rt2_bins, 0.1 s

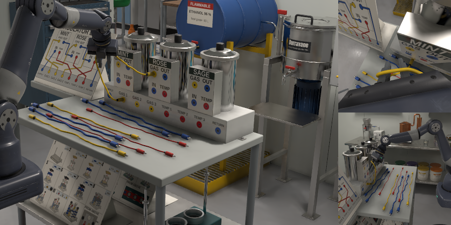R 662 199 185, 40 36 -84, 63 -78 -3, 24. Base. Camera -716 -1407 703, 70 64 -32, 68 -73 2

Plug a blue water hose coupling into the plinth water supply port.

0 126 124 129 127 128 112 199 128 128 128
